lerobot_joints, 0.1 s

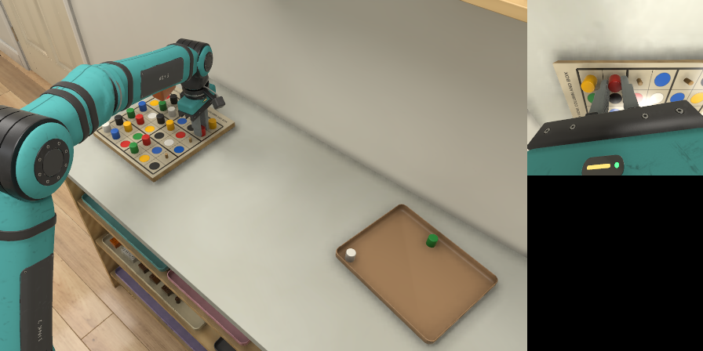R joints -43 23 88 0 68 -81, 647 553 41, 0 0 -100, -83 -56 0, 21. Camera 364 -394 886, 31 61 -73, 89 -45 0
{"j1.pos": -43.3, "j2.pos": 23.2, "j3.pos": 88.3, "j4.pos": 0.0, "j5.pos": 68.4, "j6.pos": -80.7, "grip.pos": 19}

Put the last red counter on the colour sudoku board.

{"j1.pos": -43.4, "j2.pos": 23.3, "j3.pos": 88.3, "j4.pos": 0.0, "j5.pos": 68.4, "j6.pos": -80.6, "grip.pos": 33}
